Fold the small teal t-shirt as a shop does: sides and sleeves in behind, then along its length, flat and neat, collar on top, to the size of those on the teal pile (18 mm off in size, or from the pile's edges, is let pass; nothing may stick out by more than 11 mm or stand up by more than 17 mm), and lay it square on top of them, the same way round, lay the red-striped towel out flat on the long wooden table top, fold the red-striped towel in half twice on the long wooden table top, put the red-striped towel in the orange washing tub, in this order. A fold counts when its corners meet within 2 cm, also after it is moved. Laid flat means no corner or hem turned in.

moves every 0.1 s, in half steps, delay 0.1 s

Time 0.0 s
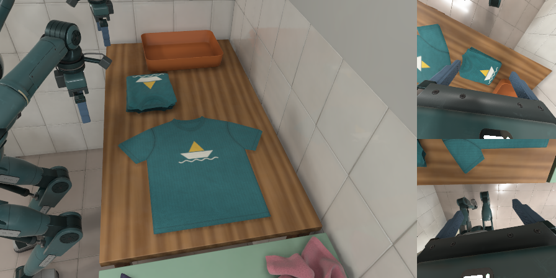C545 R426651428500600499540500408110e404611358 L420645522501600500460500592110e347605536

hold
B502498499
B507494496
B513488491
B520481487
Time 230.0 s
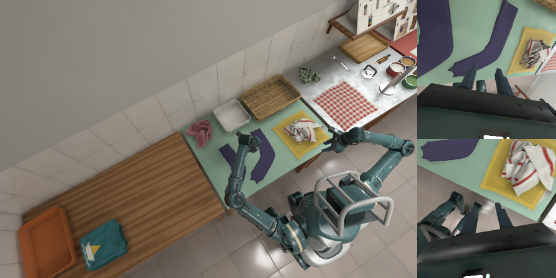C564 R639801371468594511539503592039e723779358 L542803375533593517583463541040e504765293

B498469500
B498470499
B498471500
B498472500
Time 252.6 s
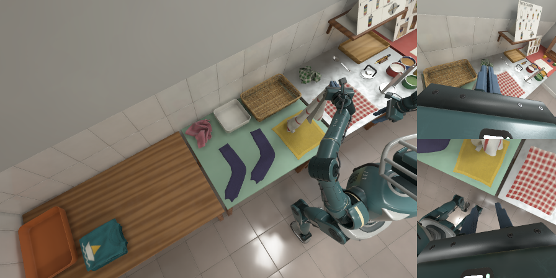C564 R693764395468594511540503592039e779745383 L631719424514537592599499485003e585698309

R500458500e500456500 L500458500e500456500
R500456500e500456500 L500456500e500456500
R500458500e500458500 L500458500e500456500
R500454500e500456500 L500454500e500456500
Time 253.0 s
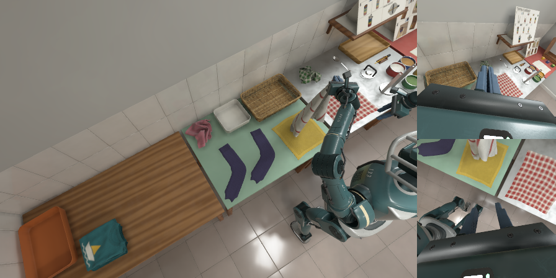C564 R693755395468594511540503592039e779736383 L631710424514537592599499485003e585689309

R500458500e500456498 L500458498e500456500
R500460500e502458498 L500458498e500456500
R500464500e502460498 L500464500e502456500
R500472500e502466498 L500472500e502460500
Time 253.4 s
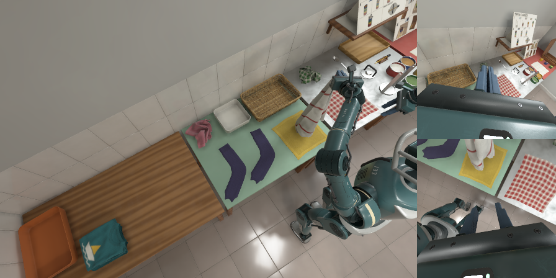C564 R693746395468594511540503592039e779727383 L631701424514537592599499485003e585679309

R500484500e502478498 L500484500e502474500
Le500490500
R500498500
hold
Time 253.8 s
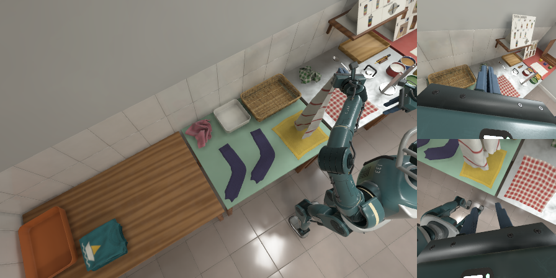C564 R693743395468594511540503592039e780722382 L631698424514537592599499485003e585674309

hold
hold
hold
hold
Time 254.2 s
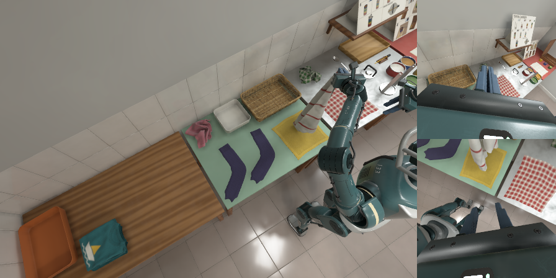C564 R693743395468594511540503592039e780722382 L631698424514537592599499485003e585674309

hold
hold
hold
hold
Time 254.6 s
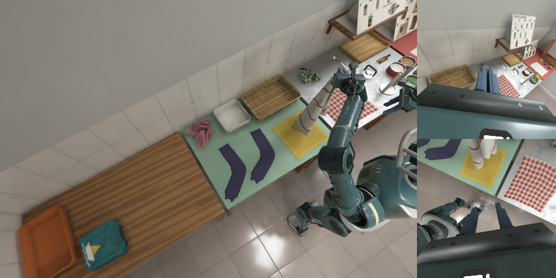C564 R693743395468594511540503592039e780722382 L631698424514537592599499485003e585674309

hold
hold
hold
hold
